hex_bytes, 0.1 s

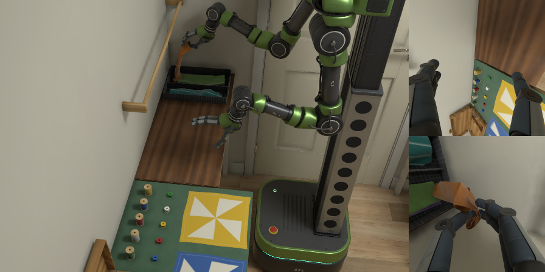R -90 1281 2071, -83 55 11, -55 -83 7, 0, tips 0 -8 147, 12 6 148, -12 6 148. L 9 1294 1422, -78 61 10, 61 79 -8, 126, tips 0 75 145, 12 -74 147, -12 -74 146. Base. Camera 1506, 0 68 74, 100 0 0

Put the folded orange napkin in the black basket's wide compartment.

7FD7947E8834802801FFF800800800800800800800800800800800800800800800000800800800800800800800800800800800800
